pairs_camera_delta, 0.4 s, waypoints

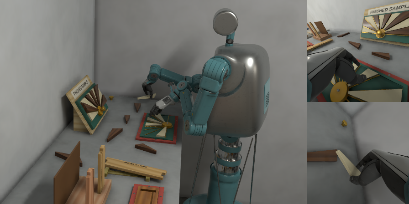R -29 -43 2202, 17 86 49, -57 -31 76, 18, tips 15 24 124, 15 68 126, 7 45 63. L 5 68 1903, -45 67 59, 64 -21 74, 22, tips 15 -21 124, 16 -73 125, 6 -44 74. Base. Camera 1529, 7 -94 -34

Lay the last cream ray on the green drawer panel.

R: position x=+9 y=+15 z=-43 rotation rx=+1.8 ry=-23.8 rz=-8.7 grip=-14 thumb thumb_x=+1 thumb_y=+10 thumb_z=-2 index index_x=+1 index_y=-10 index_z=-2 middle middle_x=+0 middle_y=+0 middle_z=+0 | L: position x=+0 y=-3 z=-6 rotation rx=-0.9 ry=+5.4 rz=+1.0 grip=+1 thumb thumb_x=+0 thumb_y=+1 thumb_z=+0 index index_x=+0 index_y=-1 index_z=+0 middle middle_x=+0 middle_y=+0 middle_z=+0 | base forward=+0 left=+0 turn_left=+0.0
